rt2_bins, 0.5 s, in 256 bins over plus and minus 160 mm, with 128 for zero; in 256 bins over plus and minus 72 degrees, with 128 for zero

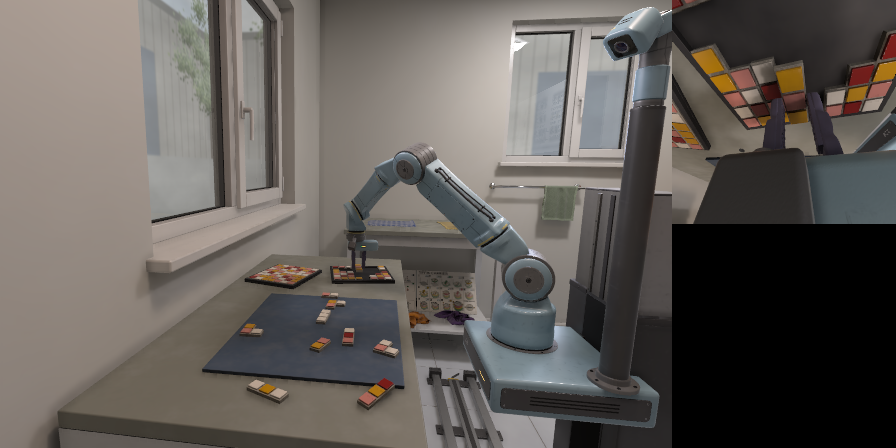R 525 -312 50, 0 0 -100, -98 -18 -1, 23. Base. Camera 413 978 386, 14 -98 -15, -99 -14 1

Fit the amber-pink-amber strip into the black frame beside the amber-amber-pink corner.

0 128 127 123 128 128 129 193 128 128 128
